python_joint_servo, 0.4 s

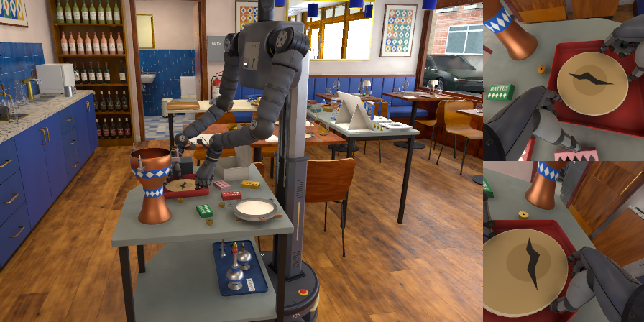R joints -3 27 -20 72 59 -30 -34, 412 -252 18, -6 14 -99, 92 39 0, 55, tips 12 0 124, 13 96 125, 6 44 70, -10 41 63, -21 39 57. L joints 21 2 -86 72 4 -64 111, 300 -110 37, -27 -34 -90, -88 -30 38, 62, tips 15 6 125, 16 -99 126, 6 -44 74, -10 -40 66, -22 -39 60. Torso joints 930. Base. Camera 922 1419 666, -45 -84 -30, -88 47 0
right.servo_j([-0.059, 0.470, -0.348, 1.250, 1.031, -0.519, -0.594])
right.gripper.move(0.055)
right.move_thumb(0.012, 0.000, 0.124)
right.move_index(0.013, 0.096, 0.125)
right.move_middle(0.006, 0.044, 0.070)
right.move_ring(-0.010, 0.041, 0.063)
right.move_little(-0.021, 0.039, 0.057)
left.servo_j([0.374, 0.043, -1.510, 1.249, 0.073, -1.123, 1.944])
left.gripper.move(0.062)
left.move_thumb(0.015, 0.006, 0.125)
left.move_index(0.016, -0.099, 0.126)
left.move_middle(0.006, -0.044, 0.074)
left.move_ring(-0.010, -0.040, 0.066)
left.move_little(-0.022, -0.039, 0.060)
torso.move(0.930)
base.move(0.000, 0.000, 0.000)

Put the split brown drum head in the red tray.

right.servo_j([-0.060, 0.484, -0.347, 1.262, 1.044, -0.532, -0.596])
right.gripper.move(0.060)
right.move_thumb(0.016, -0.005, 0.124)
right.move_index(0.015, 0.097, 0.126)
right.move_middle(0.006, 0.044, 0.073)
right.move_ring(-0.010, 0.041, 0.066)
right.move_little(-0.021, 0.039, 0.059)
left.servo_j([0.371, 0.073, -1.508, 1.298, 0.069, -1.132, 1.939])
left.gripper.move(0.063)
left.move_thumb(0.015, 0.005, 0.125)
left.move_index(0.019, -0.101, 0.125)
left.move_little(-0.021, -0.039, 0.059)
